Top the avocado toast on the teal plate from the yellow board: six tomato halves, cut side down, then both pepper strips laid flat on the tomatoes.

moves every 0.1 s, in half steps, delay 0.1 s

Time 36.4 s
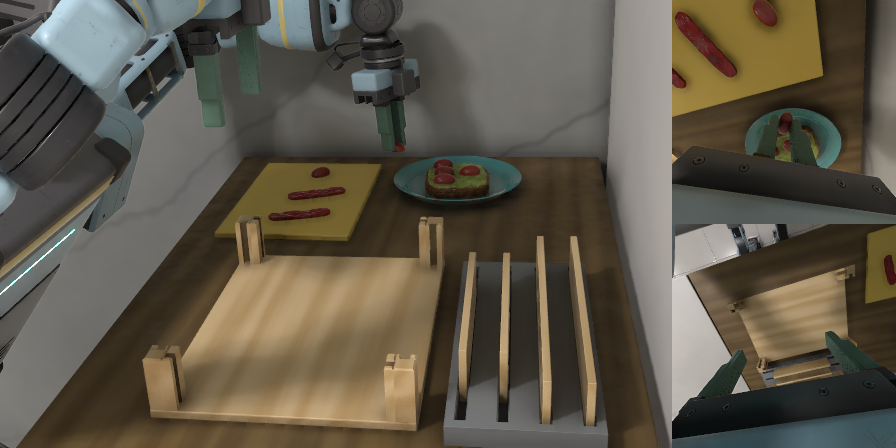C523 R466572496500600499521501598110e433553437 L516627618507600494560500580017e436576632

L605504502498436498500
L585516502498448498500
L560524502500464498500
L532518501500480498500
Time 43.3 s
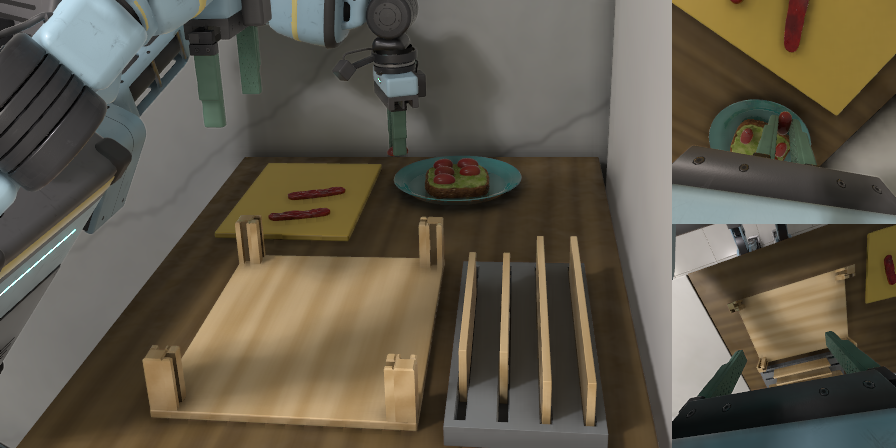C523 R467572496500600499521501598110e433553437 L516628612499600500487500599017e438568626

L589502463500522498500
L589504463500522498500
L573512469500518498500
L552522477500514498500
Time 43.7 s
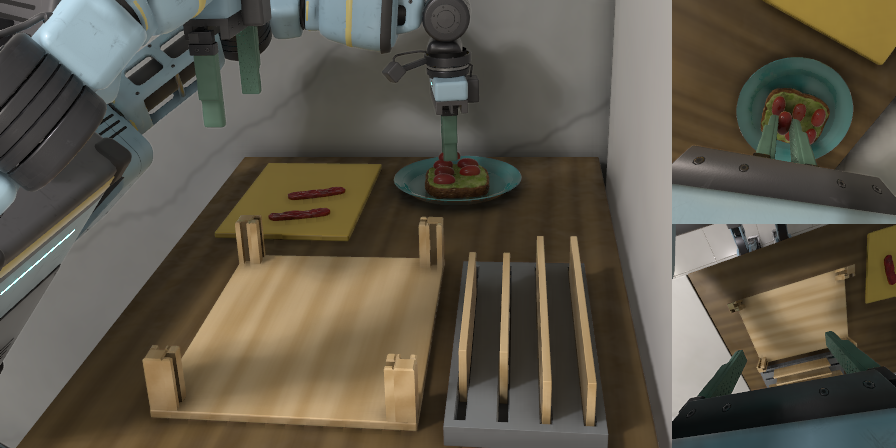C523 R467572496500600499521501598110e433553437 L536629604500600500504500600017e457570610

L529518489
hold
L502500502
hold
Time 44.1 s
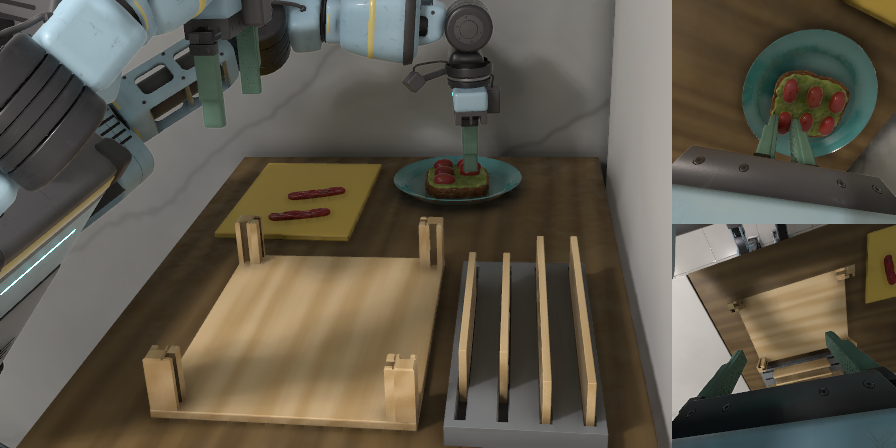C523 R467572496500600499521501598110e433553437 L541631602500600500508500600017e464575603

hold
L500508500
L500520500
L500524500
L500520500
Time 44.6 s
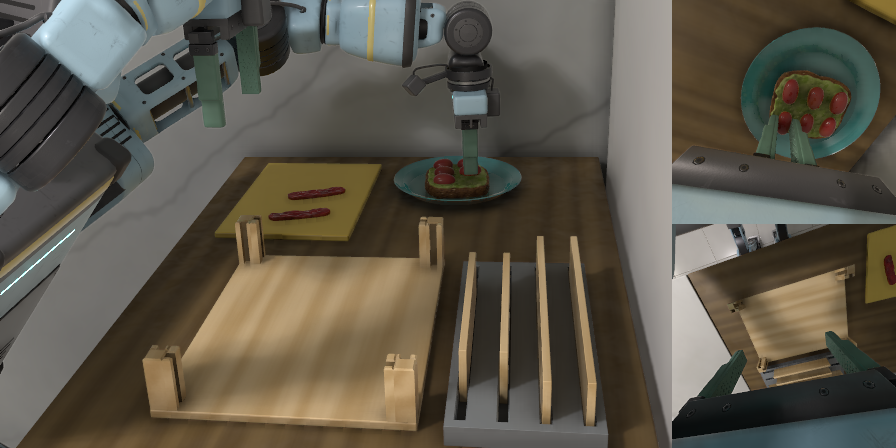C523 R467572496500600499521501598110e433553437 L541634602500600500508500600017e464575603

L500510500
L500504500
hold
hold
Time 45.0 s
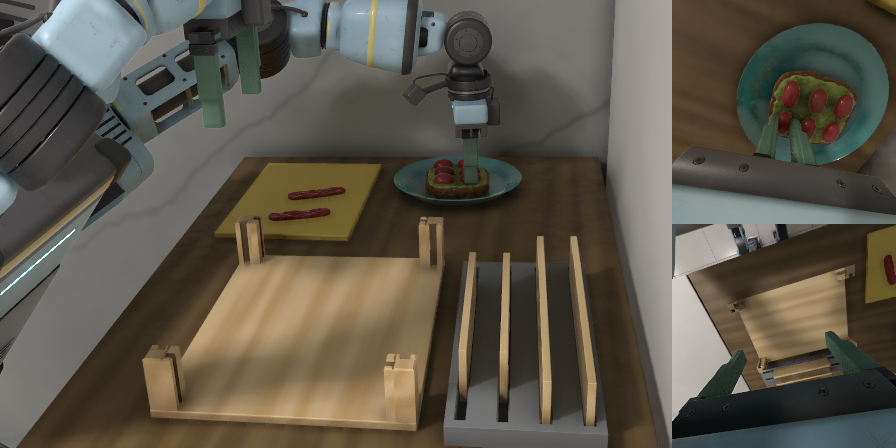C523 R467572496500600499521501598110e433553437 L541636602500600500508500600017e464576604

L500500500500502500505
hold
L500498500
L500484500
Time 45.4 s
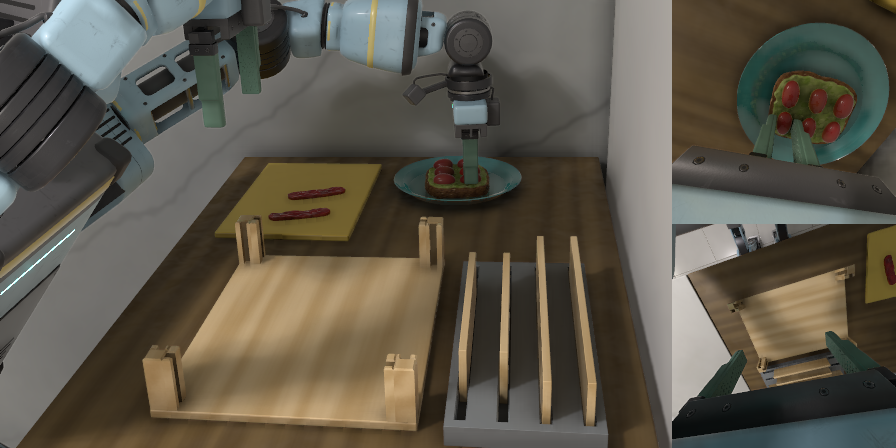C523 R467572496500600499521501598110e433553437 L541636602500600500509500600022e464576604

L500464500
L483458496500498500500
L459464488500496500500
L436478484500494498500
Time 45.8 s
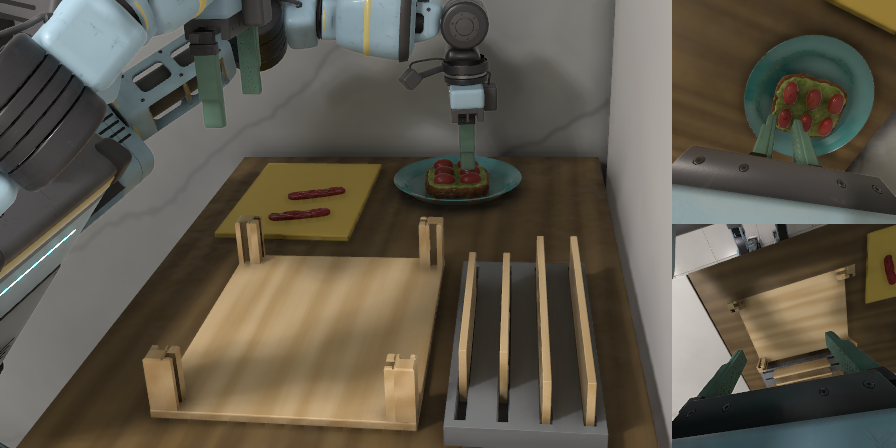C523 R467572496500600499521501598110e433553437 L538629601500600500508500600022e463573604

L420490480500494496500
L407498477500494498500
L401500473500492498500
L399500474500492498500
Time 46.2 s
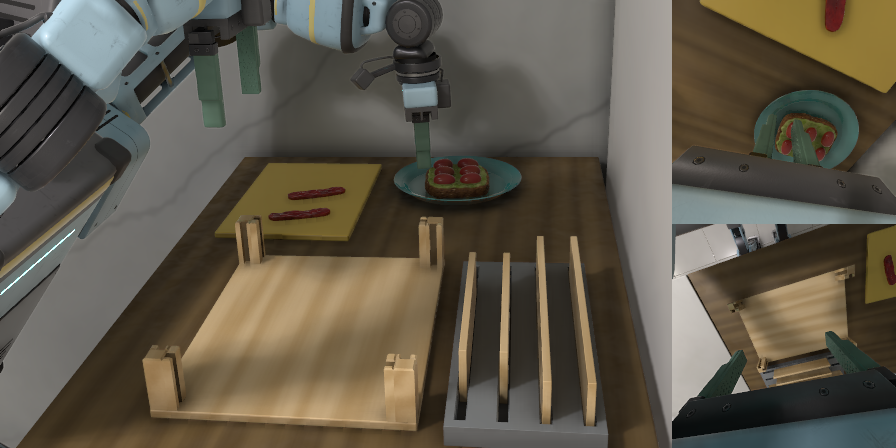C523 R467572496500600499521501598110e433554437 L520627596503600500503500600022e447566617

L399500474500492498500
L399502474500492498500
L399504474500492498500
L399510476500492498500
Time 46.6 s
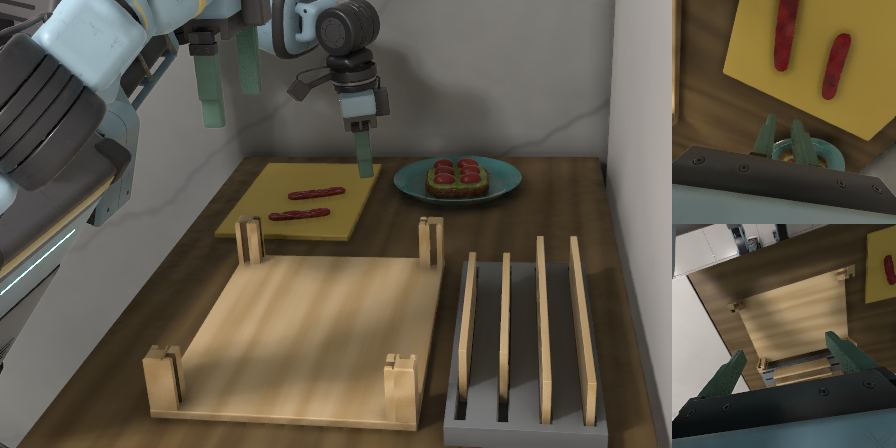C523 R467572496500600499521501598110e433554436 L498628590507600500497500600022e431567630

L401522475500492500500
L414528478500494500500
L436530484500494500500
L461524492
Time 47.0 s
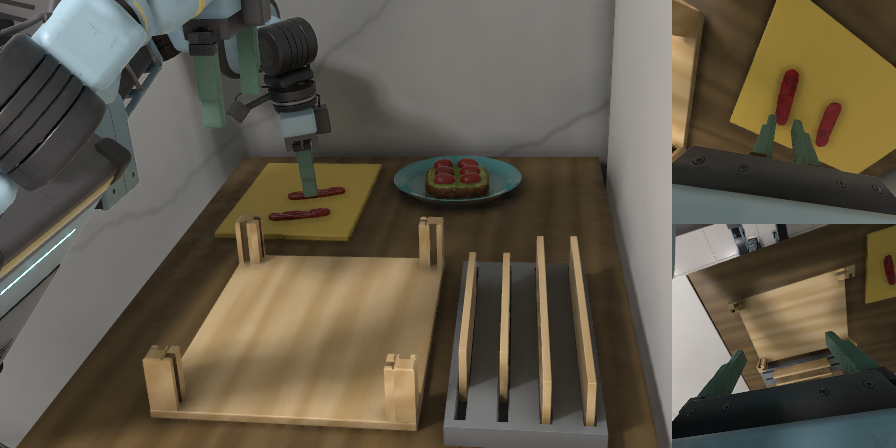C523 R467572496500600499521501598110e433554436 L478632584509600500492501600022e420576639

L484512498
hold
hold
L502506500502500500510
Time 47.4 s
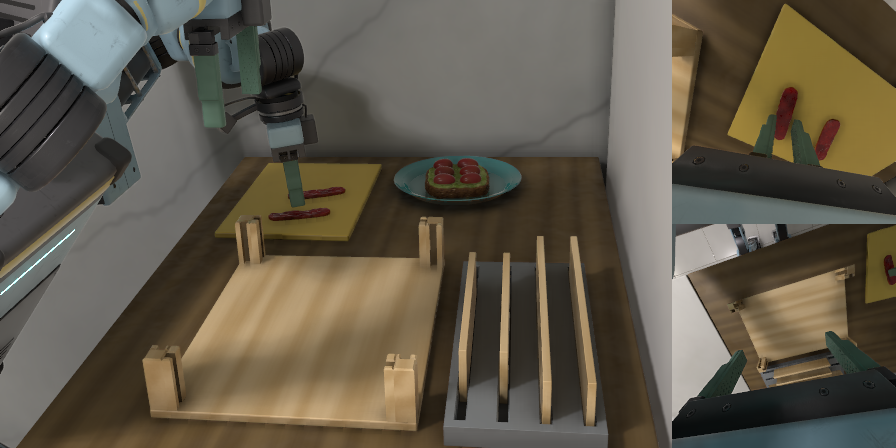C523 R467572496500600499521501598110e433554436 L475635584509600500491501600022e418580641

L502514500
L502516500
L502516500
L500516500
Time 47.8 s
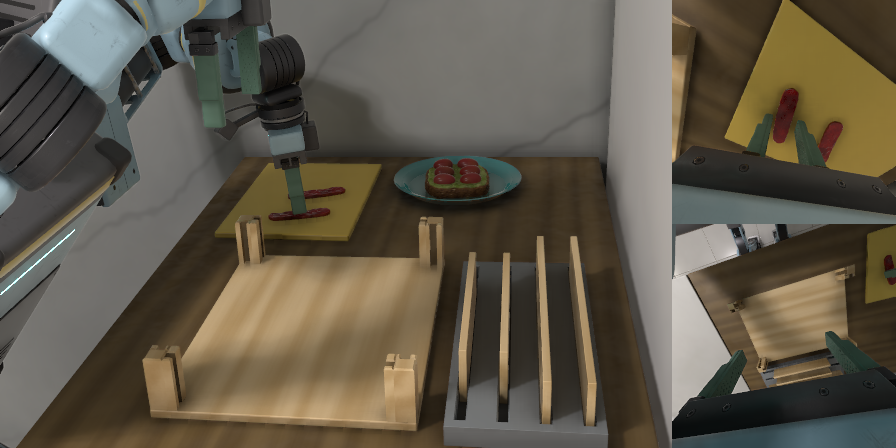C523 R467572496500600499521501598110e433553436 L475637584509600501491500600032e419580641

L500512500
L500506500
hold
hold
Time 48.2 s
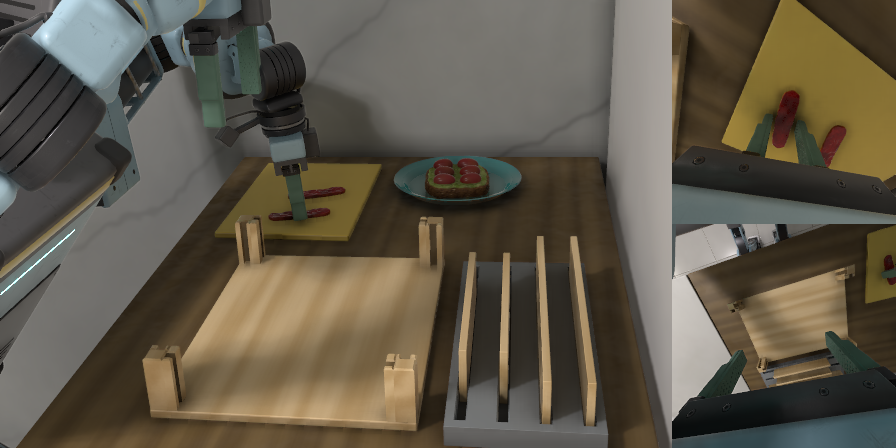C523 R467572496500600499521501598110e433553437 L475639584509600501491500600032e420581641

L500500500500500500497
hold
L500500500500500500497
hold
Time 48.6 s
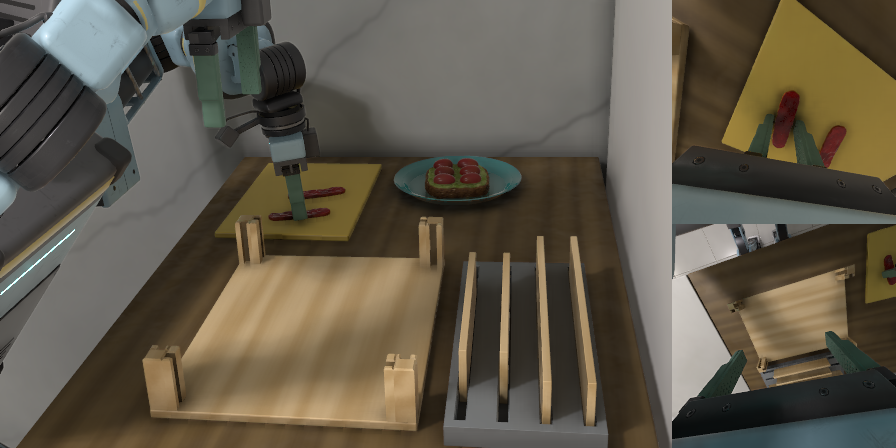C523 R467572496500600499521501598110e433553437 L475639584509600501491500600026e420581641

L500500500500500500497
hold
L500500500500500500497
hold
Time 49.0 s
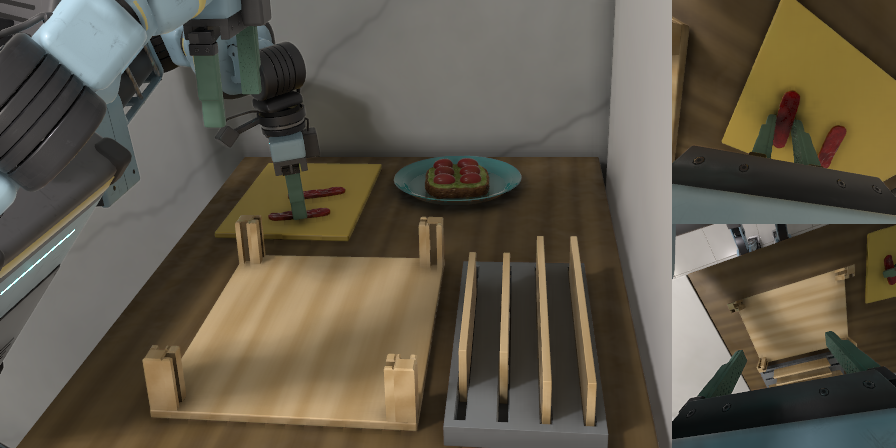C523 R467572496500600499521501598110e433553437 L475639584509600501491500600021e420581641

L500496500
L500480500
L504462502500498500500
L527456511500484500500
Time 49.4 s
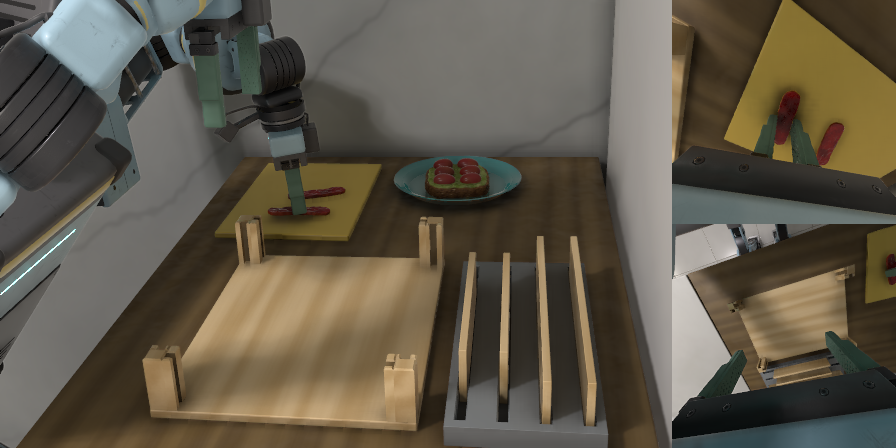C523 R467572496500600499521501598110e433554437 L476636584509600501491500600021e419581641

L558460522498466500500
L590470536498448500500
L611478544500434500500
L619488547500430500497
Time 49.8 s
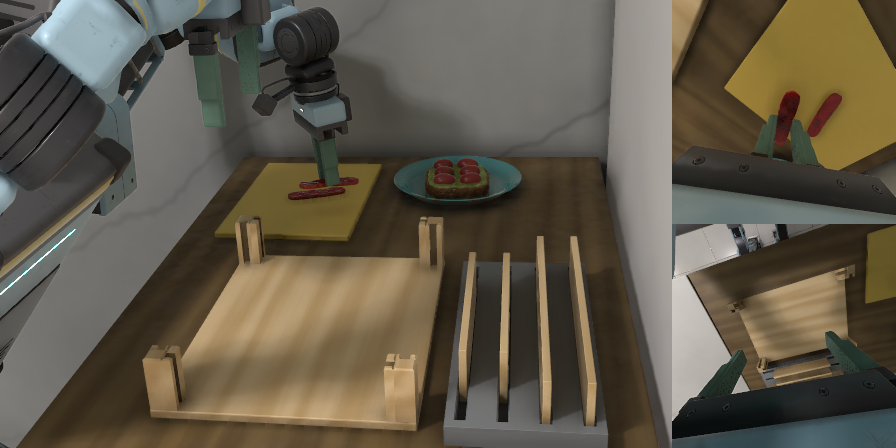C523 R467572496500600499521501598110e433553437 L490629590508600503461500592021e423571635

L621496547500428500496
L621500547500428498509
L617502545500432498497
L605502542500438498500
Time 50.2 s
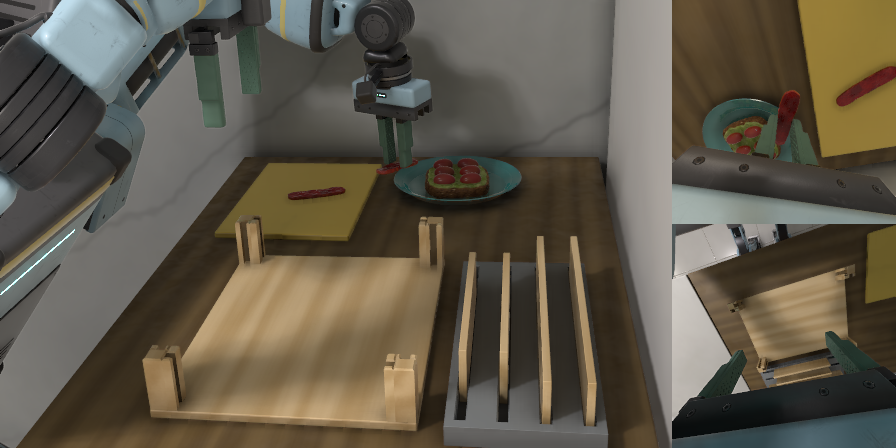C523 R467572496500600499521501598110e433553437 L517627600505600507419500559019e439562621

L592500537502446498500
L579500532502452498500
L548502519500472498500
L515502509500490500500
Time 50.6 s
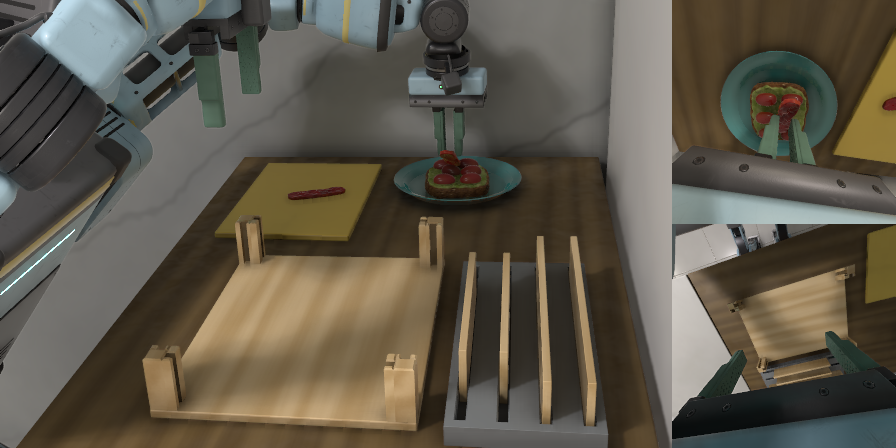C523 R467572496500600499521501598110e433553437 L535628608502600509403500524015e456566607

hold
hold
hold
L500500500
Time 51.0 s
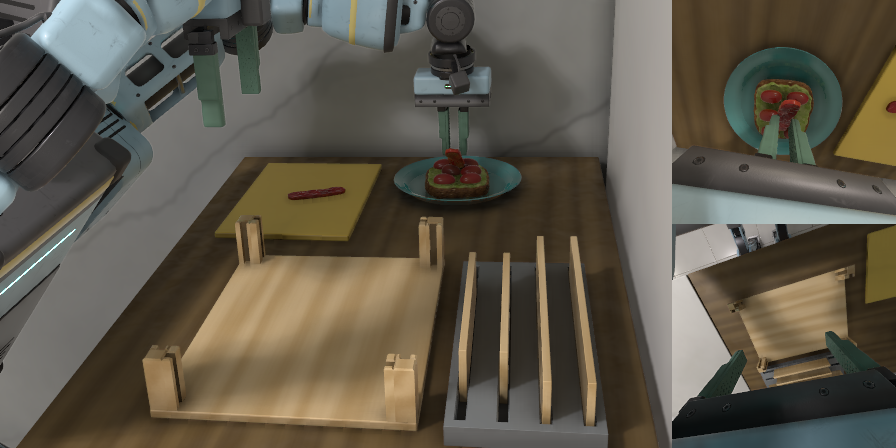C523 R467572496500600499521501598110e433553437 L536628608502600509402500522015e458567606

L502498500502500500500
L506494499512496497500e503498494
L512490501522494496500e505500489
L516488502530492495500e512502483
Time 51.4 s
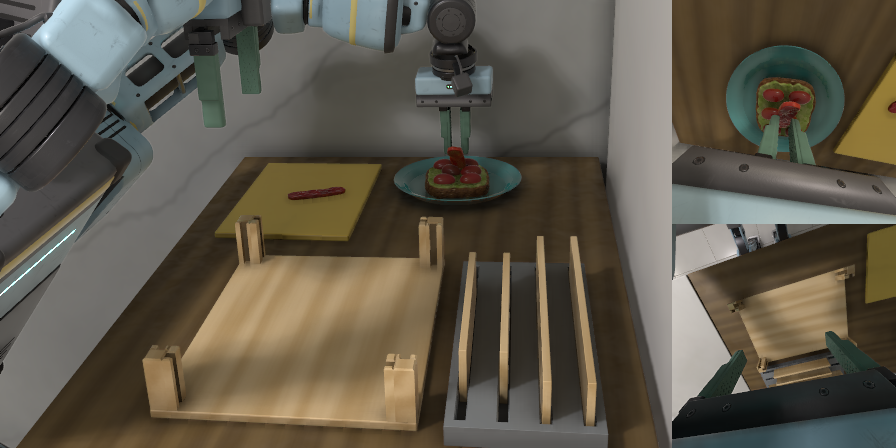C523 R467572496500600499521501598110e433554437 L536627608503599512402500521015e458567605

L519490506534490495500e516504478
L517494510534490495500e518508478
L513498513534492495500e516510482
L509500511530492495500e513512489
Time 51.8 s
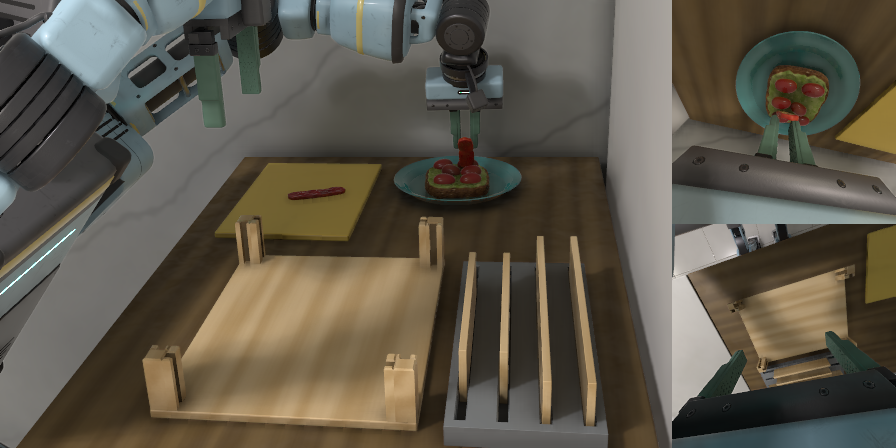C523 R467572496500600499521501598110e433553436 L541625610505592539401500513015e462568601

L505500506522494498500e509510491
L502500502512498499500
L500500500
hold
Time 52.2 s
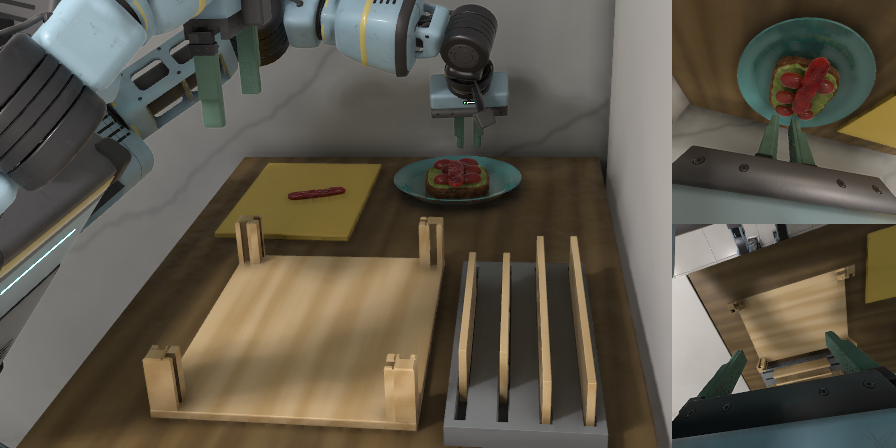C523 R467572496500600499521501598110e433553437 L542625611505586551401500510014e464570599

hold
hold
hold
L496504496490500501518e497508514
